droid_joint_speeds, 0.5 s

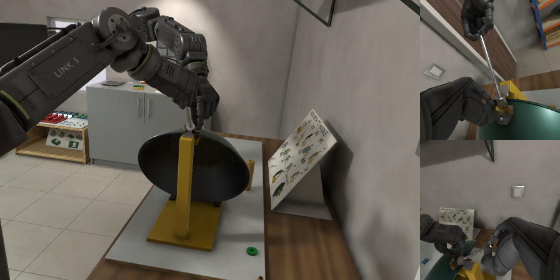R joints 73 39 -55 116 62 -67 88, 525 -15 403, 0 72 -70, 100 -1 -1, 0, tips 15 30 90, 16 46 92, 5 37 56, -8 35 50, -18 34 45. L joints 116 43 -115 103 106 -42 2, 535 100 317, 0 0 -100, -61 80 0, 3, tips 12 -28 104, 13 -51 106, 5 -37 54, -8 -33 49, -18 -33 43. Torso joints 785. Base. Camera 661 -631 538, -12 94 -33, 99 15 8

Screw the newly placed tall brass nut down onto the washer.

[0.00, 0.00, 0.00, 0.00, 0.00, 0.00, 0.00, 0.99, 0.000, 0.000, 0.000, 0.000, 0.000, 0.000, 0.000, 0.000, 0.000, 0.000, 0.000, 0.000, 0.000, 0.000, 0.000, 0.28, -0.41, -0.25, 0.23, -0.85, -0.61, 2.55, 0.95, 0.000, 0.000, 0.000, 0.000, 0.000, 0.000, 0.000, 0.000, 0.004, 0.000, 0.000, 0.002, 0.000, 0.000, 0.005, 0.002, 0.000, 0.000, 0.000]
